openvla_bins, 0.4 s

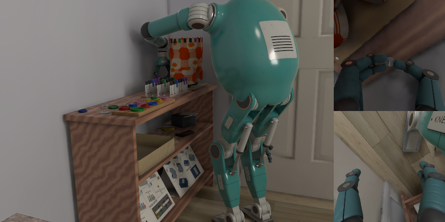R 574 316 1970, 3 98 20, -86 13 -50, 126, tips 0 -75 146, 12 74 147, -12 74 147. L -20 -202 2092, 4 98 19, -90 12 -42, 12, tips 0 17 129, 12 -13 131, -12 -13 131. Base. Camera 995, -3 -98 -20

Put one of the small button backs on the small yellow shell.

128 128 128 128 128 128 255 128 128 128 128 128 128 128 128 128 102 115 60 131 129 131 0 128 128 128 128 128 128 128 128 128 128 128 128
